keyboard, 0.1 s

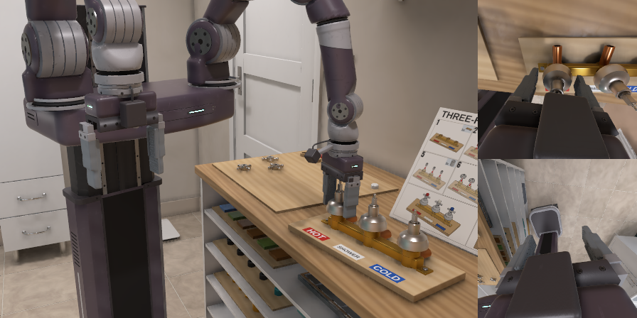R -175 231 707, 0 100 0, -77 0 -64, 94. L 225 418 1021, -1 100 0, 37 0 -93, 73. Base. Camera 491, 0 29 96, 100 1 0

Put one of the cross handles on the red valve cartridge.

L> r15
